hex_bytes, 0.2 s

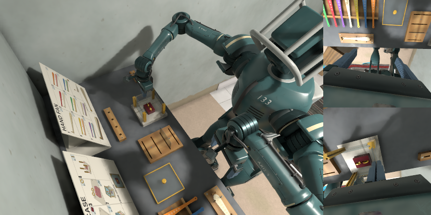R -58 897 740, -1 100 0, -50 0 87, 2. L 231 698 302, 0 100 0, -32 0 95, 110. Base. Camera 1768, 3 81 59, 100 -4 0

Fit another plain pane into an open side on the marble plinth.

7FD7FE839800800800FFF800800800800800800000800800800
